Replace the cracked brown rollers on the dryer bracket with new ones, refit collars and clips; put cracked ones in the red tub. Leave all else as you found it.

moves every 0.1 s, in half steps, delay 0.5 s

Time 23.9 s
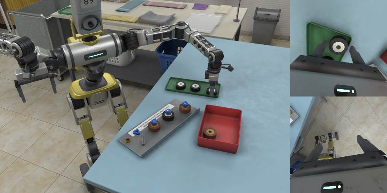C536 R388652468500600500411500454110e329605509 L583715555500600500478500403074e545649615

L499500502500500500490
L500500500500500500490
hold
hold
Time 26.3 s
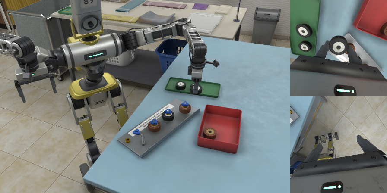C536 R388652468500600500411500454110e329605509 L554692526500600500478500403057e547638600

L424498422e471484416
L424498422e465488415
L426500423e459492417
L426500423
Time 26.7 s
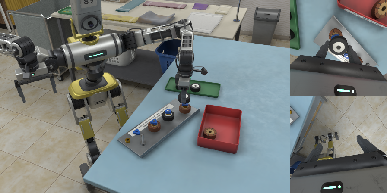C536 R388652468500600500411500454110e329605509 L537692510500600500478500403057e545634584

L424498422
L426500423
L426500423
L428504427
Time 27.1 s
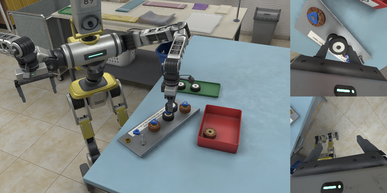C536 R388652468500600500411500454110e329605509 L520692493500600500478500403057e538630565

L433508431
L446514446
L462518463
L482514478
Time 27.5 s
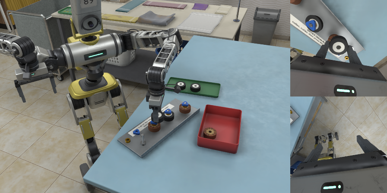C536 R388652468500600500411500454110e329605509 L502692474500600500478500403057e523631543

L493510490
hold
L502502501
hold
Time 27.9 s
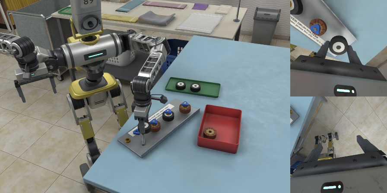C536 R388652468500600500411500454110e329605509 L490695463500600500478500403057e511635533

hold
hold
hold
L500508500
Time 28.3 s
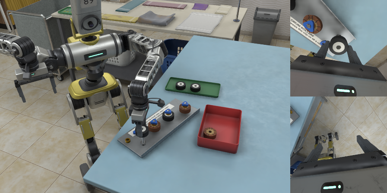C536 R388652468500600500411500454110e329605509 L489697461500600500478500403057e508637531

L500518500
L500530500
L500536500
L500544500
L500546500
L500536500e497510496
L500522500
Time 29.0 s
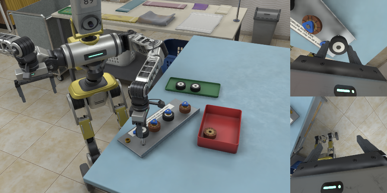C536 R388652468500600500411500454110e329605509 L489699461500600500478500403057e508638530

hold
L500502500
hold
hold
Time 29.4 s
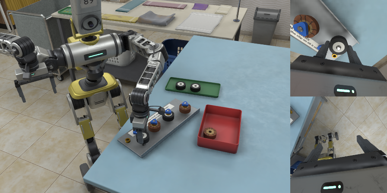C536 R388652468500600500411500454110e329605509 L489708461500600500478500403057e509642530

L500500500500500500517
hold
hold
hold
L500490500
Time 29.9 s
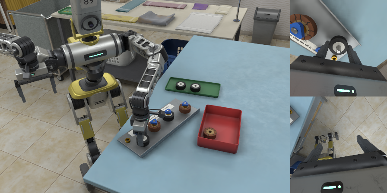C536 R388652468500600500411500454110e329605509 L489711461500600500478500403057e508643530

L500472500
L497456501
L489448504
L468454507500502500500
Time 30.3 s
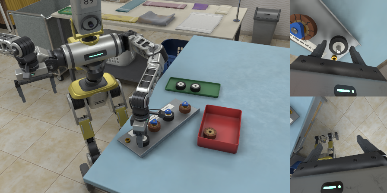C536 R388652468500600500411500454110e329605509 L489711461500600500478500403074e508643530

L437474517
L423506519500502500466
L433536515500502500500
L457550511
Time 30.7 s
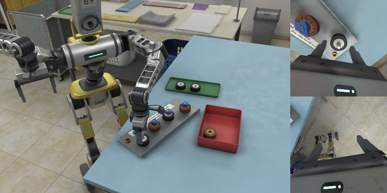C536 R388652468500600500411500454110e329605509 L488704461500600500478500403074e508640530

L480542506
L495526502
L500514500
L500508500
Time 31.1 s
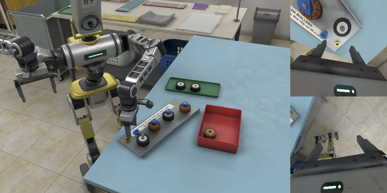C536 R388652468500600500411500454110e329605509 L474703465500600500476500403044e505637529

hold
hold
hold
L500518500
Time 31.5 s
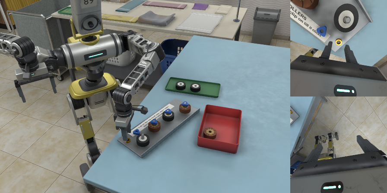C536 R388652468500600500411500454110e329605509 L471709466500600500476500403040e505639528

L500534500
L500532500
L500520500
L502510501
hold
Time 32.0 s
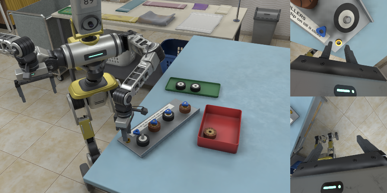C536 R388652468500600500411500454110e329605509 L471709466500600500476500403040e505640528

hold
L500500500500500500460
hold
hold
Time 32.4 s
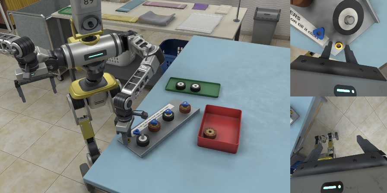C536 R388652468500600500411500454110e329605509 L471716466500600500476500403040e504643528

hold
hold
hold
L500480500
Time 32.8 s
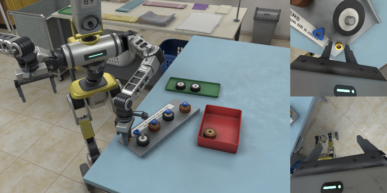C536 R388652468500600500411500454110e329605509 L471716466500600500476500403023e505643528

L501458498
L508434497
L520426496
L550440488
L572466483
L569488484
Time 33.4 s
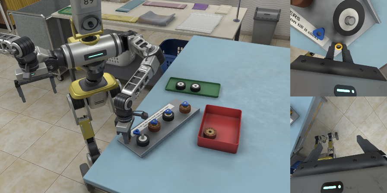C536 R388652468500600500411500454110e329605509 L471715466500600500476500403023e505642528

L552500489
L530504492
L515504496
hold
